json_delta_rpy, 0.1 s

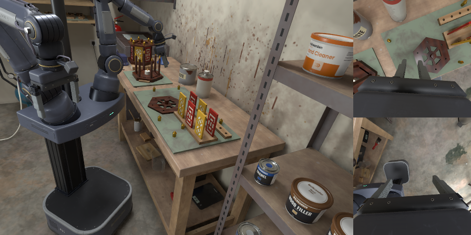R 330 -331 1187, 0 0 -100, 0 -100 0, 110. L 258 468 1106, 30 14 -94, 42 -91 0, 31. Base. Camera 897 -730 1546, -35 79 -51, 89 45 10

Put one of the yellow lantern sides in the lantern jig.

{"left": {"position": {"x": 13.9, "y": -13.1, "z": -1.8}, "rotation": {"roll": -0.2, "pitch": 0.8, "yaw": -4.0}}}
